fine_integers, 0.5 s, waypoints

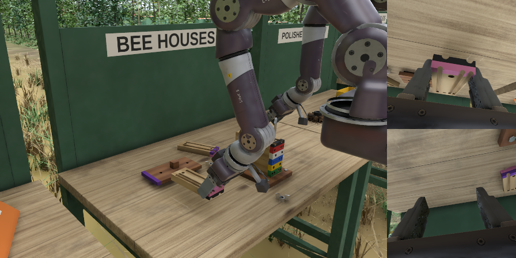R 507 -188 114, 64 1 -77, -1 100 0, 76. L 371 250 69, 58 2 -82, -3 100 0, 57. Base. Camera -160 808 514, 69 -64 -34, -68 -73 0
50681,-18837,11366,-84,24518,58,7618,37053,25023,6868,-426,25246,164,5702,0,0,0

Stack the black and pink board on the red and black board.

50673,-18956,11349,-87,24517,68,7618,37071,10802,19398,-185,25061,84,4724,-2,0,2
